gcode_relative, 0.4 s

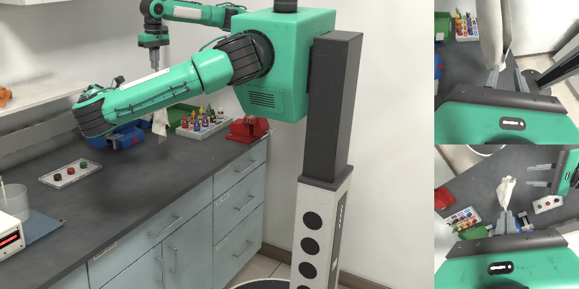R 585 -24 425, 0 0 -100, 25 97 0, 2. L 557 84 258, -33 -80 -50, -92 38 0, 34. Base. Camera -520 1298 832, 49 -78 -39, -85 -53 1

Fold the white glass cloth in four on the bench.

T1 G91 G1 X-0.4 Y0.1 Z0.2 A0.0 B0.0 C0.0 S0.0
T2 G91 G1 X-6.3 Y-15.3 Z-9.5 A-0.2 B0.2 C0.1 S33.7
